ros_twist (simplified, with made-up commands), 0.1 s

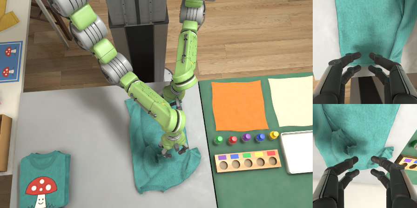R 512 98 120, 27 5 -96, -19 98 0, 29, tips 18 -23 147, 18 22 146, -18 22 147, -18 -22 147. L 279 100 89, -1 -21 -98, 8 -97 21, 17, tips 18 17 147, 18 -17 147, -18 -17 147, -18 17 147. Base. Camera 651 8 1179, -32 3 -95, 10 100 0

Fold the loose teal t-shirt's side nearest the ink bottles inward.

right_twist: {linear: {x: 0.000, y: 0.000, z: 0.000}, angular: {x: 0.00, y: 0.00, z: 0.00}}
right_gripper: {position: 0.029}
right_thumb: {thumb_x: 0.000, thumb_y: 0.000, thumb_z: 0.000}
right_index: {index_x: 0.000, index_y: 0.000, index_z: 0.000}
right_middle: {middle_x: 0.000, middle_y: 0.000, middle_z: 0.000}
right_ring: {ring_x: 0.000, ring_y: 0.000, ring_z: 0.000}
left_twist: {linear: {x: 0.000, y: 0.000, z: 0.000}, angular: {x: 0.00, y: 0.00, z: 0.00}}
left_gripper: {position: 0.017}
left_thumb: {thumb_x: 0.000, thumb_y: 0.000, thumb_z: 0.000}
left_index: {index_x: 0.000, index_y: 0.000, index_z: 0.000}
left_middle: {middle_x: 0.000, middle_y: 0.000, middle_z: 0.000}
left_ring: {ring_x: 0.000, ring_y: 0.000, ring_z: 0.000}
cmd_vel: {linear: {x: 0.000, y: 0.028}, angular: {z: 0.00}}
